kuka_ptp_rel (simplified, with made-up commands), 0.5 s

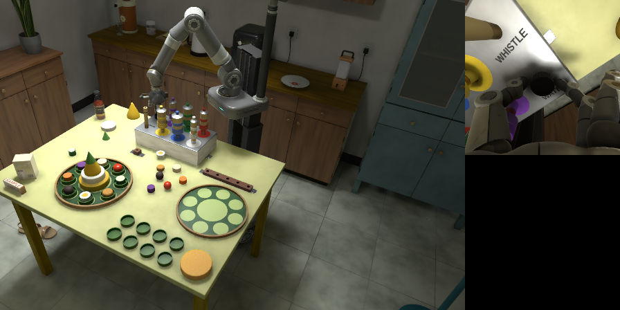R joints 12 28 -20 126 11 33 48, 429 -211 977, 0 0 -100, -24 -97 0, 52, tips 0 -39 176, 30 119 162, 0 36 178, -30 124 158. Torso joints 872. Base. Camera 1183 1558 2133, -49 -63 -60, -82 56 8

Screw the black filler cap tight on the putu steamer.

PTP_REL {A1 1.84, A2 -0.38, A3 2.37, A4 -0.02, A5 -2.85, A6 -0.56, A7 -9.78}
GRIP(24.9)
SET_thumb({thumb_x 0.0, thumb_y 3.5, thumb_z -1.1})
SET_index({index_x 0.0, index_y -0.5, index_z 0.4})
SET_middle({middle_x 0.0, middle_y -4.4, middle_z -1.2})
SET_ring({ring_x 0.0, ring_y -0.1, ring_z -0.3})
